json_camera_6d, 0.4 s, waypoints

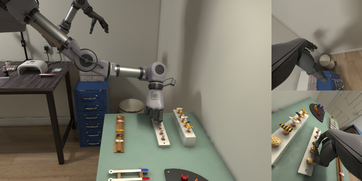R 96 134 892, -3 89 45, -6 44 -89, 2, tips 15 33 109, 22 56 110, 5 44 69, -11 41 62, -27 39 56. L -253 -405 1375, -2 91 42, -87 19 -46, 96, tips 15 12 123, 26 -105 124, 5 -106 125, -16 -106 122, -40 -102 103. Base. Camera 1331, 2 -91 -42
{"right": {"position": [0.096, 0.134, 0.892], "rotation": [0.998, 0.051, -0.041, -0.060, 0.444, -0.894], "gripper": 0.002, "thumb": [0.015, 0.033, 0.109], "index": [0.022, 0.056, 0.110], "middle": [0.005, 0.044, 0.069], "ring": [-0.011, 0.041, 0.062], "little": [-0.027, 0.039, 0.056]}, "left": {"position": [-0.253, -0.405, 1.375], "rotation": [0.496, 0.374, -0.784, -0.868, 0.192, -0.458], "gripper": 0.096, "thumb": [0.015, 0.012, 0.123], "index": [0.026, -0.105, 0.124], "middle": [0.005, -0.106, 0.125], "ring": [-0.016, -0.106, 0.122], "little": [-0.040, -0.102, 0.103]}, "base": [0.000, 0.000, 0.000]}

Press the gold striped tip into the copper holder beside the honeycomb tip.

{"right": {"position": [0.096, 0.134, 0.892], "rotation": [0.998, 0.051, -0.041, -0.060, 0.444, -0.894], "gripper": 0.008, "thumb": [0.015, 0.030, 0.109], "index": [0.022, 0.062, 0.110], "middle": [0.005, 0.044, 0.072], "ring": [-0.011, 0.040, 0.064], "little": [-0.027, 0.038, 0.058]}, "left": {"position": [-0.254, -0.405, 1.375], "rotation": [0.496, 0.374, -0.784, -0.868, 0.191, -0.458], "gripper": 0.096, "thumb": [0.015, 0.012, 0.123], "index": [0.026, -0.105, 0.124], "middle": [0.005, -0.106, 0.125], "ring": [-0.016, -0.106, 0.122], "little": [-0.040, -0.102, 0.103]}, "base": [0.000, 0.000, 0.000]}
